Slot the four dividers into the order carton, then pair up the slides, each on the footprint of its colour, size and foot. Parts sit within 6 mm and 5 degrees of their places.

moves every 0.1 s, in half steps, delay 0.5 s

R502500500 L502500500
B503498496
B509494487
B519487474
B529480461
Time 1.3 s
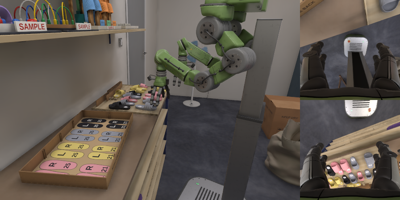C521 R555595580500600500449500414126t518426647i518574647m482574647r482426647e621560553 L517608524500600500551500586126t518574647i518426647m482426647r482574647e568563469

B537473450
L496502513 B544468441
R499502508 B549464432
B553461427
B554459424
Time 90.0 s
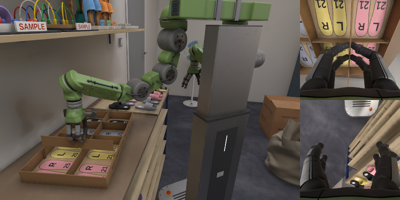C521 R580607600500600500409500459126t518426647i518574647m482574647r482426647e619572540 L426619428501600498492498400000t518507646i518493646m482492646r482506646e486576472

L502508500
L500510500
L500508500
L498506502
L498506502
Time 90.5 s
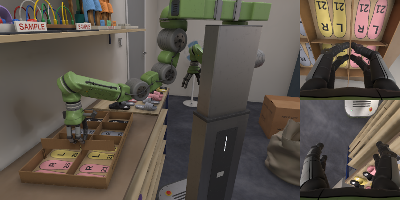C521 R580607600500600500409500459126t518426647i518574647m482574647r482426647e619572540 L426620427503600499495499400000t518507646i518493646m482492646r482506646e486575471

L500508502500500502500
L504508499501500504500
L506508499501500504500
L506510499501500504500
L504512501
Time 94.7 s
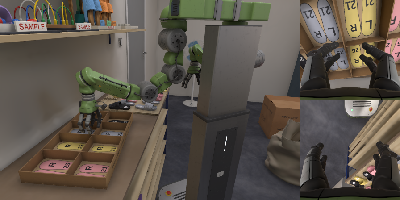C521 R580607600500600500409500459126t518426647i518574647m482574647r482426647e619572540 L430622461499600498471497404058t518537646i518464647m482464646r482537647e498583488

L539500630502528500500
L543500630500528500500
L544502627500528500500
L546502627500528500500
L548502627502528500500
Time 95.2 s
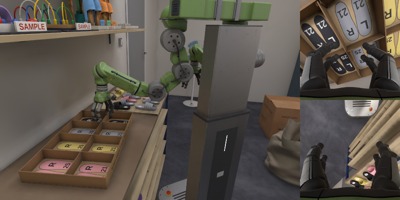C521 R580607600500600500409500459126t518426647i518574647m482574647r482426647e619572540 L437622496497600496448495415060t518538646i518462647m482462646r482538646e510586499

L550500627502528500500
L554500624500528500500
L558500624500528500500
L560500621502528500500
L562500621502528500500
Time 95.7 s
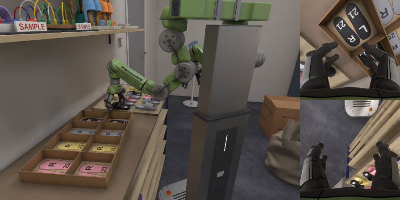C521 R580607600500600500409500459126t518426647i518574647m482574647r482426647e619572540 L450622532496600496427494432060t518538646i518462647m482462646r482538646e518587505

L566502619502528500500
L568500618502528502500
L569500616500528502500
L573498614500528500500
L575498613502528500500
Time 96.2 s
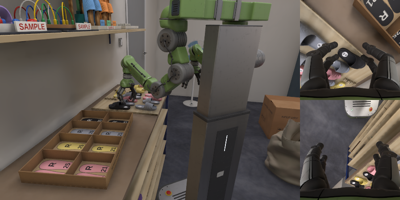C521 R580607600500600500409500459126t518426647i518574647m482574647r482426647e619572540 L464622564494600496412493452060t518538646i518462647m482462646r482538646e516587514

L577500613502530500500
L579500611502530502500
L582498608502528502500
L584498606502528500500
L584502604502528500500
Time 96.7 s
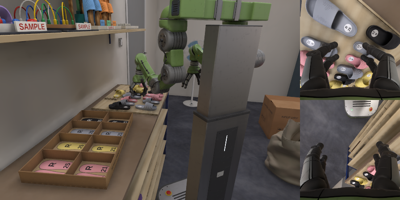C521 R580607600500600500409500459126t518426647i518574647m482574647r482426647e619572540 L480622591492600496404491473060t518538646i518462647m482462646r482538646e516586526

L579506595502526502500
L571510582504522501500
L556512563504518499500
L542514543504512499500
L523510525502508500500
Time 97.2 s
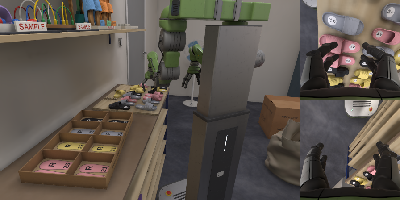C521 R580607600500600500409500459126t518426647i518574647m482574647r482426647e619572540 L501623620491600498400491499060t518538646i518462647m482462646r482538646e519583546

L511508511
hold
hold
hold
hold
